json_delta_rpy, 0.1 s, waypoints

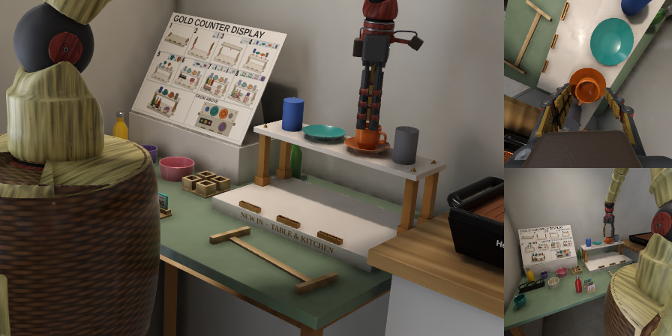R 604 -372 218, -1 0 -100, 97 24 -1, 70. Base. Camera -961 -854 635, 85 41 -32, 45 -89 5

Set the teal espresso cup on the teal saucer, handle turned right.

{"arm": {"position": {"x": -6.6, "y": 19.4, "z": 14.0}, "rotation": {"roll": 0.0, "pitch": 0.1, "yaw": 0.6}}, "base": {"forward": 0.1, "left": 0.2, "turn_left": 0.1}}
